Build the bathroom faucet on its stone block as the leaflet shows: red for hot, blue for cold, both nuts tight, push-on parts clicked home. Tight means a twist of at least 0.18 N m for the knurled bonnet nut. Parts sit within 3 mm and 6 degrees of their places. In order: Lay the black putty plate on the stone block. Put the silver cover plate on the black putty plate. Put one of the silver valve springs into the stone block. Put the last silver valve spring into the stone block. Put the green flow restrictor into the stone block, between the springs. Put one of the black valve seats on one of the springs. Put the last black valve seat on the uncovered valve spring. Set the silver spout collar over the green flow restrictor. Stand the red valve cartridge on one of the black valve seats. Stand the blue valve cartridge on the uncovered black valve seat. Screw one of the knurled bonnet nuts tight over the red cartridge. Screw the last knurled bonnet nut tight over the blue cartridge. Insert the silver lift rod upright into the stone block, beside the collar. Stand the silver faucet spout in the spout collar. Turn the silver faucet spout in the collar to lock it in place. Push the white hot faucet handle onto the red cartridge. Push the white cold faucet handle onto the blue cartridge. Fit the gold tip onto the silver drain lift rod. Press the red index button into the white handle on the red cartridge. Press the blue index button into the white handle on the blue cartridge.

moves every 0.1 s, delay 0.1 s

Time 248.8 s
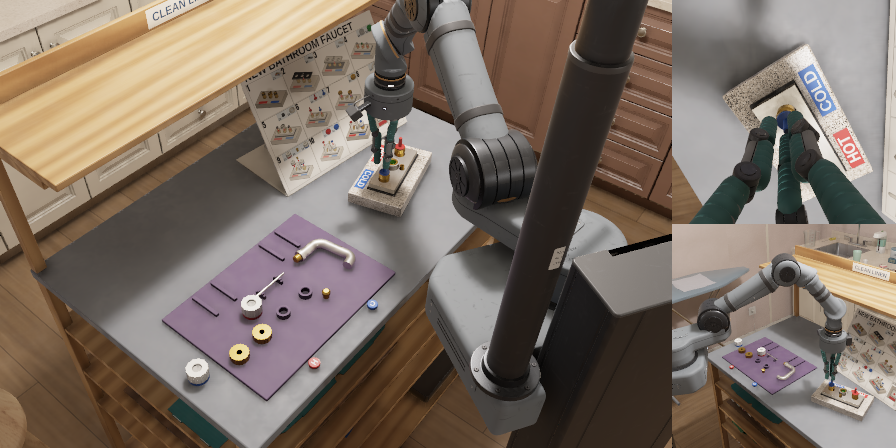C544 R525740547500600500401499516014e539628507

R468488447500463499534
R465496443499460499500
R465499442499459499500
R466501443499460500500
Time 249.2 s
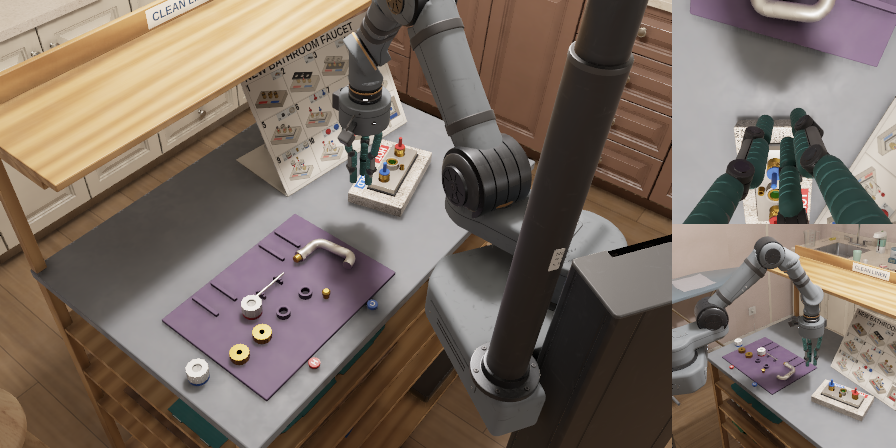C544 R509735522500600501411501454029e528615489

R466502442499460500500
R466504443499460500500
R465505443499460500500
R466507443499461500500
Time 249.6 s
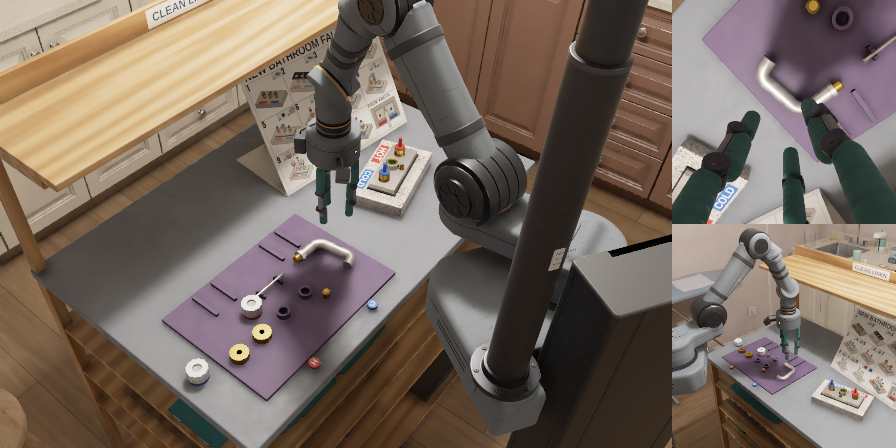C544 R494737497500600501454501411048e516612475

R466509443499461500500
R466510443499460500500
R466512444499460500500
R466514445500460500500
